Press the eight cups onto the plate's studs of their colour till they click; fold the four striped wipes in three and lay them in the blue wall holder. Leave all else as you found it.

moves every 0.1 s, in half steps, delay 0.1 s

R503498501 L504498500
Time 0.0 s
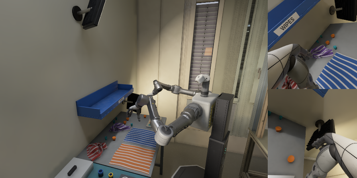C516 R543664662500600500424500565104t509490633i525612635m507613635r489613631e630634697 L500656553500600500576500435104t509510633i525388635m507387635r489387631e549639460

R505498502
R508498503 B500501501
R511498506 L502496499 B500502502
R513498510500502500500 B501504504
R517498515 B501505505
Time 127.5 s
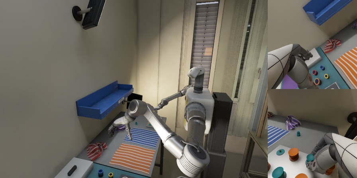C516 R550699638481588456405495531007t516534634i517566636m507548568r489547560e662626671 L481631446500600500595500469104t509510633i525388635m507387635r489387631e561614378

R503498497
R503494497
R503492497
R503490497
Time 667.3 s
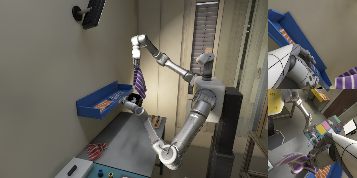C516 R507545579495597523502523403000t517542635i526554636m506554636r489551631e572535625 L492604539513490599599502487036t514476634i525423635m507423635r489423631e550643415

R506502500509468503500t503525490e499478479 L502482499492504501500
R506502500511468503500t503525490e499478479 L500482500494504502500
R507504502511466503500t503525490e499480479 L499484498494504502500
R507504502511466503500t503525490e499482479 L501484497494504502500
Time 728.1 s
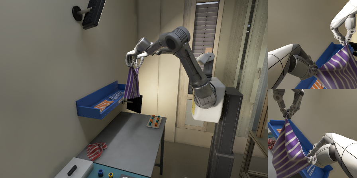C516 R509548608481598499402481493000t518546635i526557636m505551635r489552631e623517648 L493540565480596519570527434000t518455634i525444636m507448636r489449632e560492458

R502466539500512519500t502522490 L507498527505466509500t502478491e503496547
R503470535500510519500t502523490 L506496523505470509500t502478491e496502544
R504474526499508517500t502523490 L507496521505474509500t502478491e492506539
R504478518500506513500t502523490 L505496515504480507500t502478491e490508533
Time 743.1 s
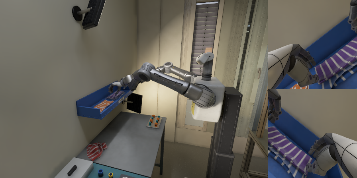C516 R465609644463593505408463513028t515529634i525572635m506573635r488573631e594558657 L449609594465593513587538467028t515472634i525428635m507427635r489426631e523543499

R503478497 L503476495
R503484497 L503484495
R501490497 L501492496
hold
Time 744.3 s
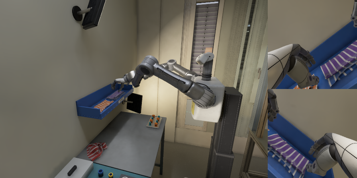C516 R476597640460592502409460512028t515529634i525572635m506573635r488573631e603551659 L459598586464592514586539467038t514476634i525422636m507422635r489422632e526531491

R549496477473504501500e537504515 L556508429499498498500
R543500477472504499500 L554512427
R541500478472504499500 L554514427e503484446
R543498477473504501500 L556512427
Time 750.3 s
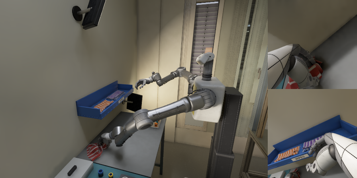C516 R510599609452547426416500554028t515529634i525572635m506573635r488573631e635572672 L436702521478597511587525458038t514476634i525422636m507422635r489421632e515606451

Lt501496500i500505500m500505500r500506500
Li500505500m500505500r500506500
Lt501496500i500506500m500505500r500506500
Lt501496500i500506500m500505500r500506500
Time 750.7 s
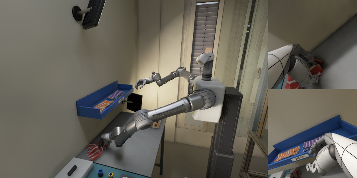C516 R510599609452547426416500554028t515529634i525572635m506573635r488573631e635572672 L436703521479597511587524457027t515471634i525428636m507428636r489428632e515607451

Li500506500m500505500r500506500
Lt501496500i500506500m500506500r500506500
Lt501496500i500506500m500506500r500506500
Lt501496500i500506500m500506500r500506500
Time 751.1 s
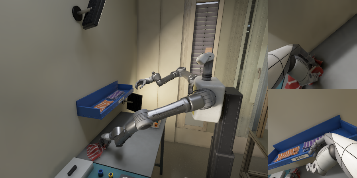C516 R510599609452547426416500554028t515529634i525572635m506573635r488573631e635572672 L436703521479597511587524458016t516467634i525435636m507435636r489436632e515607451

Lt501496500i500506499m500506499r500506500
Lt501496500i500507499m500506499r500506500
L503498497t501495500i500506500m500506500r500506499
Lt501494500i500506500m500505500r500506499
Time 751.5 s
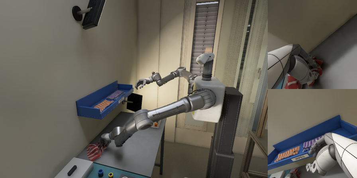C516 R510599609452547426416500554028t515529634i525572635m506573635r488573631e635572672 L436703521479597511587524458005t516464635i525442636m507442635r489443632e515607451

Lt501493500i500506499m500506500
Lt501496499i499503499m500502499
Lt502486496i498507497m499506497
Lt503477492i496512495m499508496
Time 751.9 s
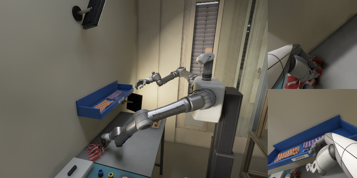C516 R510599609452547426416500554028t515529634i525572635m506573635r488573631e635572672 L436703521479597511587524458001t516463636i526446636m507445637r489449631e515607451

Lt503472490i496515494m499510496
Lt503473490
Lt503473490
Lt503472490
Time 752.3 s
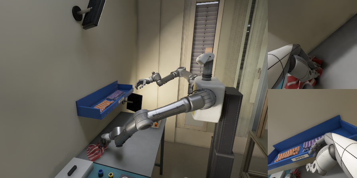C516 R510599609452547426416500554028t515529634i525572635m506573635r488573631e635572672 L436703521479597511587524458000t516462636i526448635m507446637r489449631e515607451

Lt503472490
Lt503472489
R503500497 L504494501t503472489m499510495
R505508496500502500500 L509486503t503472489
R509520495 L515476508501502502500t503472489
R513530494500504500500 L523468511501504502500t503472489
R515536495500504500500 L528464514500506500500t503472489
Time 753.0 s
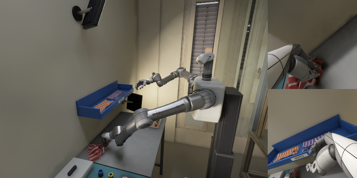C516 R510601609452547426416500555028t515529634i525572635m506573635r488573631e635574672 L438701522478597511587524457000t516462636i526448635m506446637r489449631e514604450

R515536495500504500500 L531462517499508498500t503472489
R515538493500504500500 L532466521499508498500t503472489
R515538493498504501500 L533468523500508500500t503472489e492466509
R513540494500504500500 L531470523500508500500t503472489e494464513
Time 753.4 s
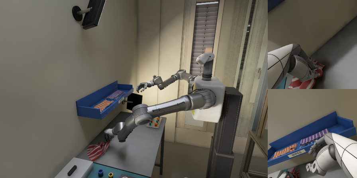C516 R513609608449547428418500557028t515529634i525572635m506573635r488573631e637581673 L444694526479597512585524453000t516462636i526448635m506446637r489449631e513597449

R513538494500504500500 L533470523499508498500t503472489e494468513
R515538493500504500500 L534470525499508496500t503472489e495474510
R514540491500504500500 L534472525499508498500t503472489e496474512
R509538491500504500500e499548496 L534472525499508498500t503472489e497470516
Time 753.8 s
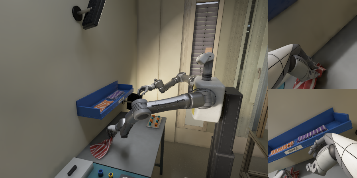C516 R515618607447547429420500560028t515529634i525572635m506573635r488573631e638589672 L450688531480597513582524448000t516462636i526448635m506446637r489449631e512589450

R507538489e496548495 L532470525497508499500t503472489e499472515
R505538490500502500500e496546493 L534472527499508498500t503472489e496476514
R503538489500504500500 L534472525499508498500t503472489
R502538487 L534470525499508498500t503472489
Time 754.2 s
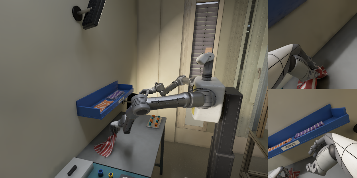C516 R517626606446547430421500562028t515529634i525572635m506573635r488573631e638598671 L457682537482597513579522444000t516462636i526448635m506446637r489449631e511583452

R501540485502502499500 L534472525499508498500t503472489
R499538485501502497500 L534472525500508500500t503472489
R497536486 L534472525500508500500t503472489
R497536486500502500500 L534472525499508498500t503472489
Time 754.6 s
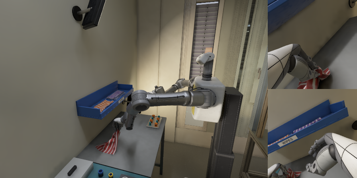C516 R516634603445548432422500563028t515529634i525572635m506573635r488573631e637606670 L464677542483598513576522439000t516462636i526448635m506446637r489449631e511577454

R497538486e487538487 L532472525499508498500t503472489
R499538485502502499500 L534472527500506500500t503472489
R499538485502502499500 L534472525500506500500t503472489e500476525
R499538485 L534472525500506500500t503472489e501474527
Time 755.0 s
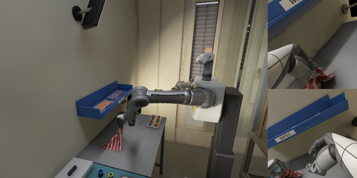C516 R515642601444548433423500564028t515529634i525572635m506573635r488573631e636614667 L470671548484598514573521435000t516462636i526448635m506446637r489449631e511572457

R499538485500502500500 L534472525500506500500t503472489
R497536486502504499500 L534474527500506500500t503472489
R497536486e495548478 L534472527500506500500t503472489
R497536484e498552475 L534474525499506498500t503472489
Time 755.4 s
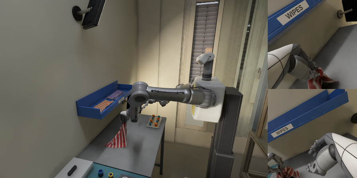C516 R515651599443549434424500565028t515529634i525572635m506573635r488573631e635622664 L477666554484598515570522432000t516462636i526448635m506446637r489449631e511566461

R499538485499502498500e498548475 L534472525500506500500t503472489
R499536485e495538478 L534474525500506500500t503472489
R498534488502502499500e494532481 L528476522500506500500t503472489
R498526488e492524484 L525480517t503472489
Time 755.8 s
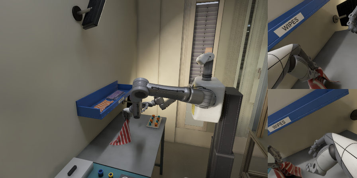C516 R514659596443550435425501566028t515529634i525572635m506573635r488573631e635631660 L483661560485598515568521429000t516462636i526448635m506446637r489449631e512561465

R499520490500502500500 L519484513500504500500t503472489
R502512493 L513490506t503472489
R503504495 L507494502t503472489
Lt503472489
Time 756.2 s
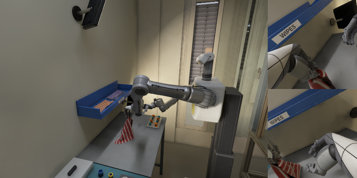C516 R514664595442550435426501567028t515529634i525572635m506573635r488573631e635635657 L487658563486598515566521427000t516462636i526448635m506446637r489449631e512558468

Lt503472489
Lt503472489
Lt503472489
Lt503472489
